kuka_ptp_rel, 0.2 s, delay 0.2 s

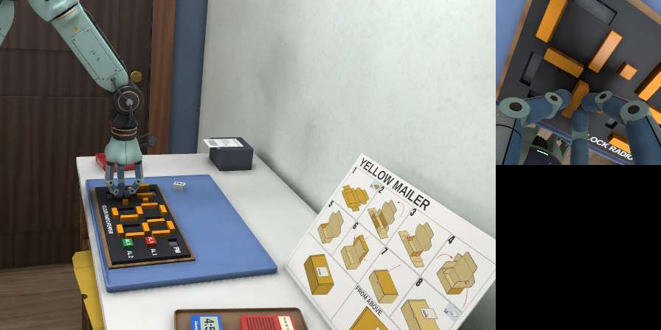R joints -18 11 124 2 35 95, 342 132 900, -1 7 -100, 20 -98 -7, 10, tips 0 -17 147, 9 7 145, -8 7 146. Torso joints 227. Base. Camera 417 -1121 1463, 18 92 -35, 98 -15 10

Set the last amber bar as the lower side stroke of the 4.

PTP_REL {A1 0.05, A2 0.59, A3 0.12, A4 0.02, A5 -0.71, A6 -0.07}
GRIP(0.0)
